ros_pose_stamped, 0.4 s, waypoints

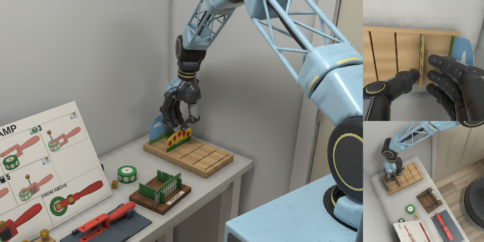R 890 -205 112, 12 3 -99, 96 24 12, 12, tips 0 -19 176, 30 16 178, 0 17 178, -30 17 178. Camera -268 657 812, 72 -54 -43, -59 -81 3
pose: {position: {x: 0.8895, y: -0.2048, z: 0.1116}, orientation: {x: 0.613, y: 0.788, z: 0.049, w: 0.038}}
gripper: {position: 0.0122}
thumb: {thumb_x: 0.0000, thumb_y: -0.0188, thumb_z: 0.1758}
index: {index_x: 0.0303, index_y: 0.0161, index_z: 0.1782}
middle: {middle_x: 0.0000, middle_y: 0.0167, middle_z: 0.1782}
ring: {ring_x: -0.0303, ring_y: 0.0166, ring_z: 0.1780}

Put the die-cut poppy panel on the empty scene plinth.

pose: {position: {x: 0.8896, y: -0.2054, z: 0.0844}, orientation: {x: 0.613, y: 0.788, z: 0.049, w: 0.038}}
gripper: {position: 0.0098}
thumb: {thumb_x: 0.0000, thumb_y: -0.0168, thumb_z: 0.1758}
index: {index_x: 0.0303, index_y: 0.0141, index_z: 0.1782}
middle: {middle_x: 0.0000, middle_y: 0.0147, middle_z: 0.1782}
ring: {ring_x: -0.0303, ring_y: 0.0156, ring_z: 0.1780}
